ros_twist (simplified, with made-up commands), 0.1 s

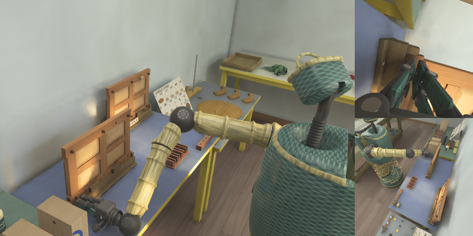R 803 311 72, 100 -2 0, 0 0 100, 6. Base. Camera 88 1049 995, 36 -81 -46, -89 -45 8

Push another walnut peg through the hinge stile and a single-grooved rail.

twist: {linear: {x: 0.005, y: -0.006, z: -0.002}, angular: {x: 0.00, y: 0.00, z: 0.00}}
gripper: {position: 0.000}
cmd_vel: {linear: {x: 0.005, y: 0.000}, angular: {z: -0.01}}
